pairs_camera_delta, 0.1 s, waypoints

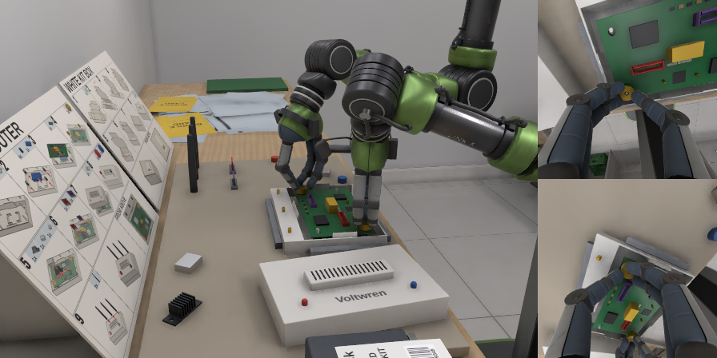R 62 4 970, 3 92 39, 82 -25 52, 7, tips 0 -14 145, 12 7 144, -12 14 147. L 161 59 833, 1 93 36, 21 -36 91, 9, tips 0 14 146, 12 -12 147, -12 -13 147. Base. Camera 435, -1 -93 -38

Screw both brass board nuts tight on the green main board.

R: position x=+0 y=+3 z=+2 rotation rx=+0.0 ry=+0.5 rz=+0.5 grip=+5 thumb thumb_x=+0 thumb_y=+1 thumb_z=+0 index index_x=+0 index_y=+14 index_z=+5 middle middle_x=+0 middle_y=-2 middle_z=+0 | L: position x=+0 y=+3 z=+2 rotation rx=+0.2 ry=+0.8 rz=+0.1 grip=-9 thumb thumb_x=+0 thumb_y=-2 thumb_z=+0 index index_x=+0 index_y=+8 index_z=-3 middle middle_x=+0 middle_y=-1 middle_z=+0 | base forward=+0 left=+0 turn_left=+0.0
